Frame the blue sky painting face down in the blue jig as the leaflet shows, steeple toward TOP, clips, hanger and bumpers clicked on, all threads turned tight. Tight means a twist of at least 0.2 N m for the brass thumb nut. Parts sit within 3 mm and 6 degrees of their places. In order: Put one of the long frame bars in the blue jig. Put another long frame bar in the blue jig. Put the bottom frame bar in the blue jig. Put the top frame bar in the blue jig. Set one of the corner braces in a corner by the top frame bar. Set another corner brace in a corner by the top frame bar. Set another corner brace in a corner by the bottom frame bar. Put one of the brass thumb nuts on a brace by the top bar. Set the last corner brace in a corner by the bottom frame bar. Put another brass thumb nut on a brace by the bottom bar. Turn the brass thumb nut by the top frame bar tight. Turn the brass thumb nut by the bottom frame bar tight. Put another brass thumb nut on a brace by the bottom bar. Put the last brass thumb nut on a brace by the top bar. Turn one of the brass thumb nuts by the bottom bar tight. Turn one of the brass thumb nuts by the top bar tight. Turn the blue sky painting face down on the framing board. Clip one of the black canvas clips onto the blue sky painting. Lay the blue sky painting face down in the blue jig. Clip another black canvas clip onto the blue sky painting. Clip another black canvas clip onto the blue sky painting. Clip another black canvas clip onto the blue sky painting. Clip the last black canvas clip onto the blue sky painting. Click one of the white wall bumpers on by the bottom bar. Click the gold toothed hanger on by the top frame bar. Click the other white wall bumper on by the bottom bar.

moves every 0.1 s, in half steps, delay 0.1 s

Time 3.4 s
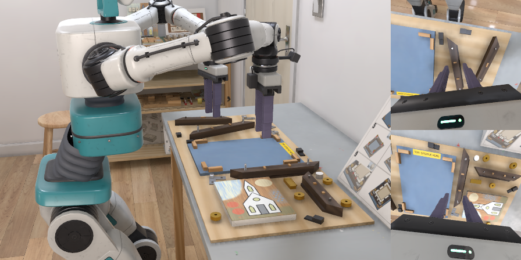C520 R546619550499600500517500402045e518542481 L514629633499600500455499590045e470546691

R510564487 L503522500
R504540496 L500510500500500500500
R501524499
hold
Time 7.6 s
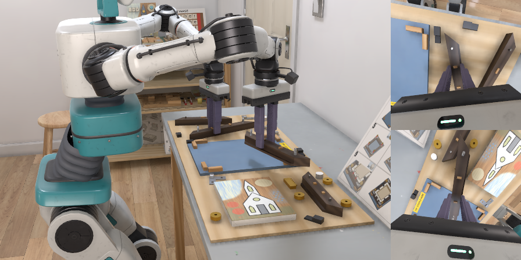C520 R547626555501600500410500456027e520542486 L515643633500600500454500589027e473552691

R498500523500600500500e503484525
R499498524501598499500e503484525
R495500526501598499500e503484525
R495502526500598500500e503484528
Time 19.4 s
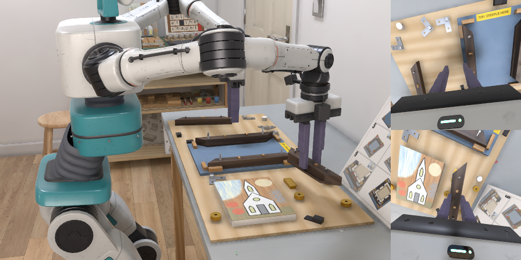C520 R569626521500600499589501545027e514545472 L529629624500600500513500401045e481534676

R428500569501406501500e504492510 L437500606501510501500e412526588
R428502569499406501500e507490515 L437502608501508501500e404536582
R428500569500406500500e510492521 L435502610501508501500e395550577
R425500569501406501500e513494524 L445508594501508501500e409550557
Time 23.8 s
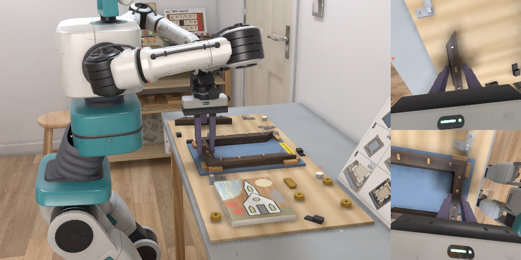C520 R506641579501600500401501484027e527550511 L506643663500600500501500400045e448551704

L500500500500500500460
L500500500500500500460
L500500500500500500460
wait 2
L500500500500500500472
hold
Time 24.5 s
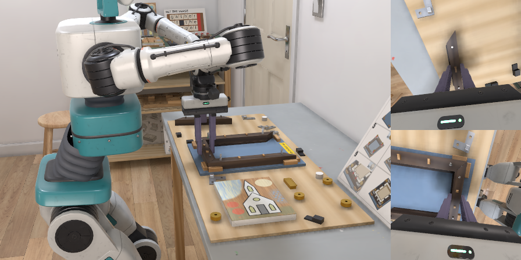C520 R506641579501600500401501484027e527550511 L506643663500600500501500400027e448551704

hold
hold
hold
R500502500500500500513
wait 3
R500502500
hold
R500490500 L500490500
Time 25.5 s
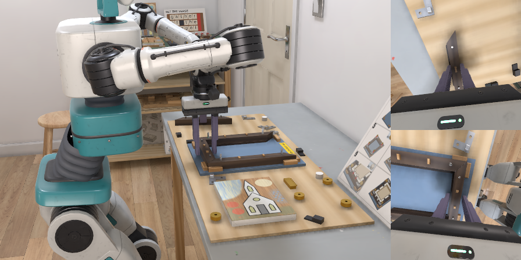C520 R507641579500600500401501484040e527550511 L506643663500600500501500400027e448551704

R500472500 L500472500
R501454490500500500484 L503448497
R502442475500502500500 L506426494
R506450445500508500500 L519428474500488500500
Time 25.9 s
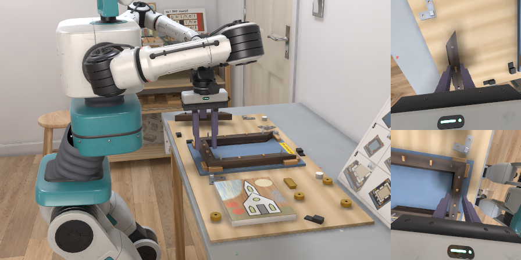C520 R507635579500600500401501484040e527547509 L506637663500600500501500400027e447549704

R510474409500514500500 L540452447500464500500
R512496384499518501500e467494379 L561478426501446501500
R512504375499518501500 L572494411501438501500
R511510397499514501500 L576500404499436499500
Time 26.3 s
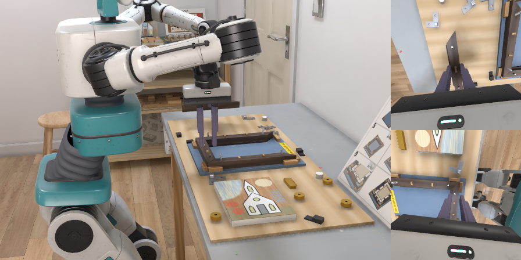C520 R508629561501600500400501493024e522543489 L514626653499600501525501403027e457543699

R507526432499510501500 L578500403499434499500e594484424
R504532467497506500500 L581500403499434499500e589488414
R501528487 L581500403500434497500e581494408
R500518497 L578500403500434497500e571498404
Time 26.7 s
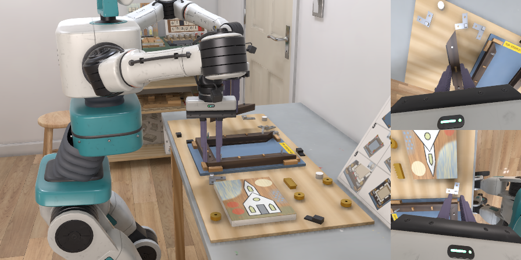C520 R510633545500600500400500501024e515548472 L531626631499600500568501426027e479540681

R500508500 L578498403499434499500e563502397
L579500404499434499500e558512392
L581500405500434497500
L576502410500438497500
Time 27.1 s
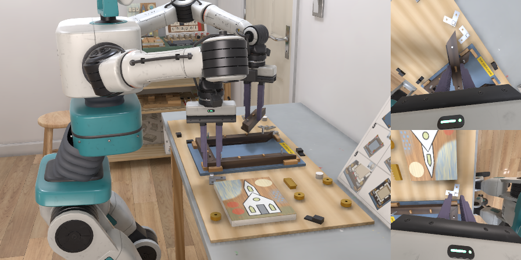C520 R510636544500600500400500501024e515549472 L548626610499600500595501468027e494541658

L571504418500442497500
L557510433501450499500
L536522460501470499500
L518530484500488497500
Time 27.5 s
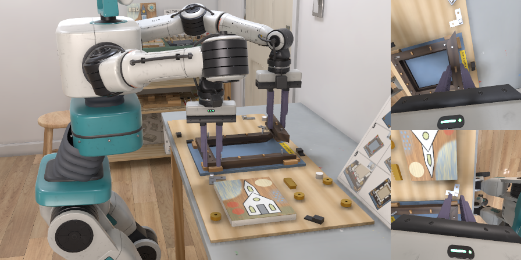C520 R510636544500600499400500501024e515549472 L563627591499600500599501511027e501549632

L507528498
L503518503
L501508501
hold
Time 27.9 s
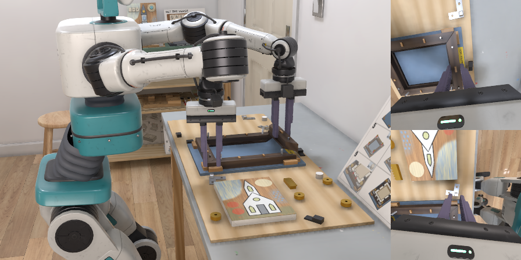C520 R510636544500600500400500501024e515549472 L565632589500600499599500516027e501553628

hold
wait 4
R500518500 L500504503500498500500
R500534500501500501500 L499508504
R500540500 L500512503
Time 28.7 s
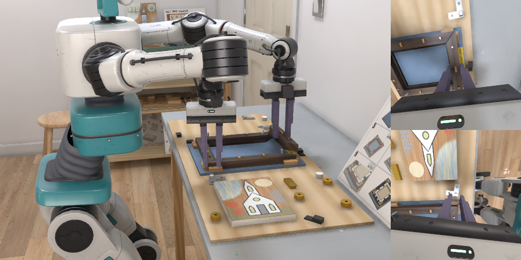C520 R510637544500600500400500501024e515549472 L565633589500600499599500517027e501554628

R499536499 L500512500
R500528500 L500512500
R500518500 L497510500
R500508500 L496508499
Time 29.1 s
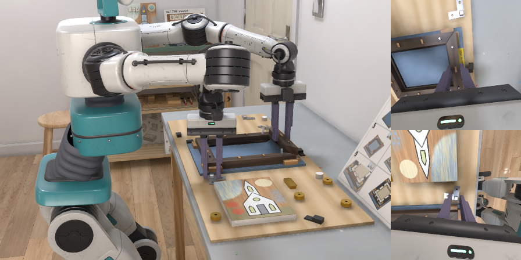C520 R510645544499600500400499501024e517554473 L565635589500600500599500517027e502555628

L494506500
L497506500
L500504500
L500508500
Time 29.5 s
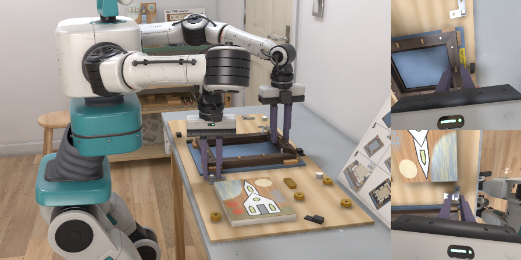C520 R510645544500600500400500501024e517554473 L564637589500600499598500517027e502555629

L500508500
L503508500
L503508500
L503510500
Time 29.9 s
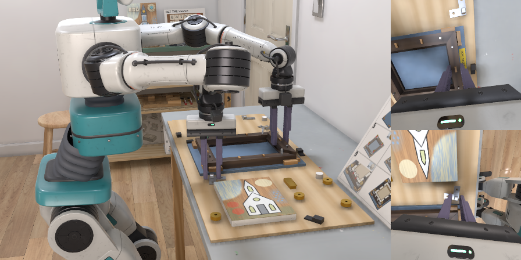C520 R510645544500600500400500501024e517554473 L564639589500600499599500517027e502556629

L501512501
hold
L500504500
hold
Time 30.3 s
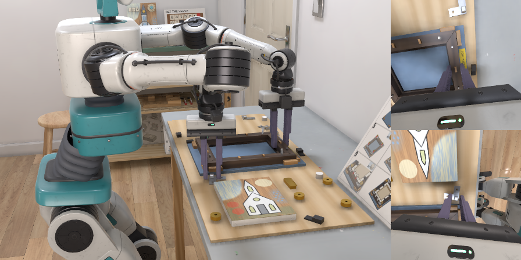C520 R510645544500600500400500501024e517554473 L564640589500600500599500517027e502557628

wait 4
L500502500500498500513
hold
L503502500500500500500
hold
hold
L500502500
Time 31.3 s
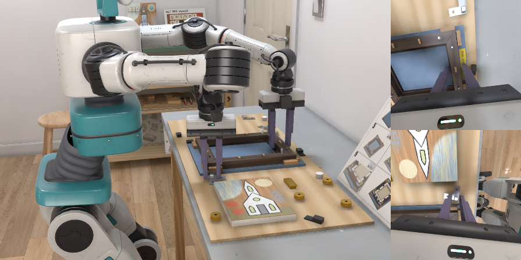C520 R510645544500600500400500501024e517554473 L564641589500600500599500517040e502558628

R500506500 L500492500
R500502500 L501472501
R500500500 L502456507500506500484
R500498500 L502446516500518500500
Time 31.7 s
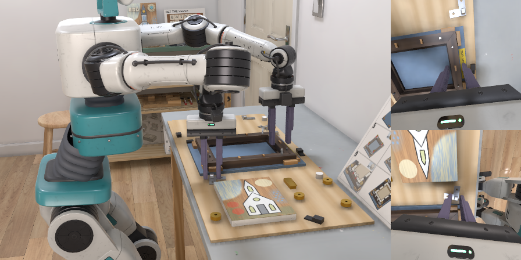C520 R510645544500600500400500501024e517554473 L564637589500600500599500517040e502556629

L503454537500542500500
L505472564500572500500
L505490581500590500500
L506498586500596500500
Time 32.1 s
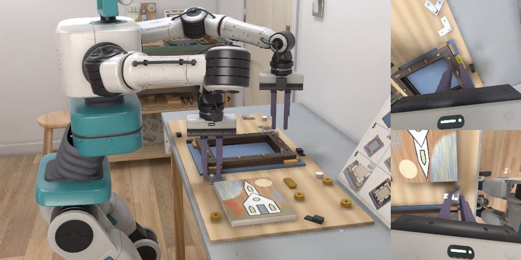C520 R510645544500600500400500501024e516554473 L565629600500600500597500477024e501551636

R500498500 L506502586501598501500
L507502585501600501500
L507506582500596500500
L505514575500590500500
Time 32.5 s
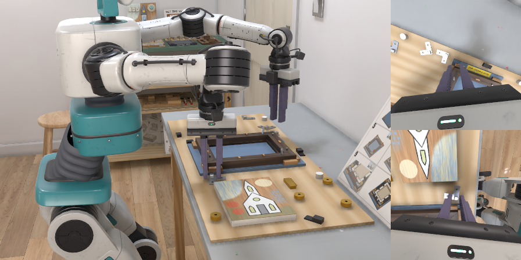C520 R510644544500600500400500501024e516554473 L567629619500600500556500417024e499551649

L502524555500566500500
L503532528501532499500
L500534508
L500526500
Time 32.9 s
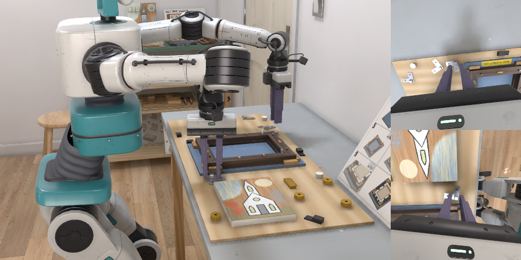C520 R510644544500600500400500501024e516554473 L567634628500600500520500402024e498555655

R500500500500500500476 L500514500
L500506500
L500502500
hold
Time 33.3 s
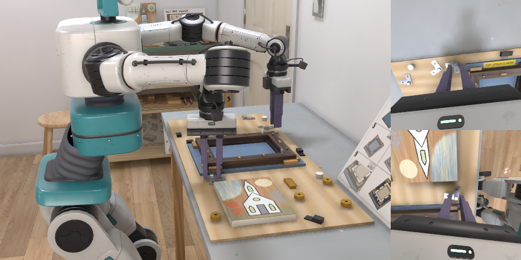C520 R510644544500600500400500501024e516554473 L567637629500600500520500402024e498557655

hold
hold
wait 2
R500484500 L503514500
R500462500 L504528501499500501500
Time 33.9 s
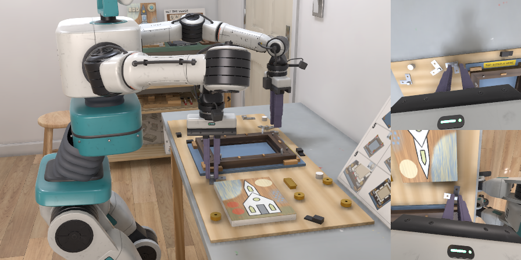C520 R510644544499600500400499501011e516554473 L567637628500600500520500402024e498557655

R503442500 L503534500
R506432503500506500500e487460493 L503530500
R520442508500530500500 L500522500
R536460515499558501500 L500514500
